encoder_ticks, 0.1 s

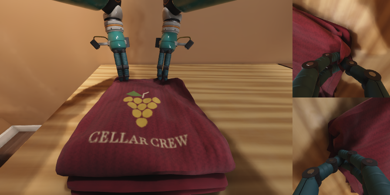R joints 88 16 -64 28 -91 95 48, 557 -68 75, -27 9 -96, -90 33 28, 0, tips 0 -5 146, 12 2 147, -12 6 147. L joints 87 24 -71 41 -83 93 53, 549 91 78, -26 -10 -96, 90 33 -28, 0, tips 0 6 146, 12 -7 148, -12 -6 147. Torso joints 482. Base. Head 0 38. Camera 194 0 250, 79 0 -62, 0 -100 0
3046,2226,1315,2361,1017,3135,2599,0,0,-5,146,12,2,147,-12,6,147,3034,2325,1238,2515,1102,3106,2654,0,0,6,146,12,-7,148,-12,-6,147,482,0,0,2048,2049,2481

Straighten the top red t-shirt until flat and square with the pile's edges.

3039,2227,1313,2367,1016,3129,2601,0,0,24,127,12,-20,134,-12,-16,135,3029,2324,1236,2514,1100,3101,2653,0,0,-23,127,12,17,134,-12,16,135,482,0,0,2048,2049,2481
